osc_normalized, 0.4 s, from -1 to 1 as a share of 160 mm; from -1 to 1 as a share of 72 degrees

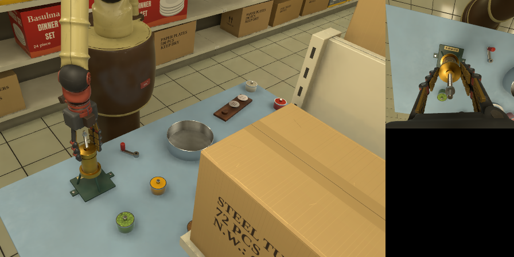R 341 -457 170, 0 0 -100, 3 100 0, 58. Base. Camera 1043 -973 977, -39 66 -64, 82 57 8

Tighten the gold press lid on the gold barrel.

[-0.001, 0.001, -0.003, 0.002, 0.001, -0.005, 0.22, 0.000, 0.000, 0.000]
